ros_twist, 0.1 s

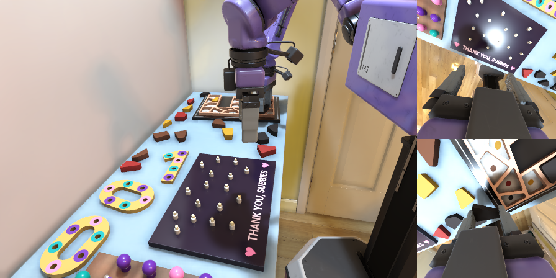R 356 -300 81, 1 1 -100, -52 -85 -1, 54. L 461 167 233, 0 0 -100, 0 -100 0, 94. Base. Camera 505 656 473, 7 -87 -49, -100 -5 -6

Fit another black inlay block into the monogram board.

right_twist: {linear: {x: -0.057, y: -0.102, z: -0.060}, angular: {x: 0.03, y: 0.02, z: 0.65}}
right_gripper: {position: 0.044}
left_twist: {linear: {x: 0.000, y: 0.000, z: 0.000}, angular: {x: 0.00, y: 0.00, z: 0.00}}
left_gripper: {position: 0.094}
cmd_vel: {linear: {x: 0.000, y: 0.000}, angular: {z: 0.00}}
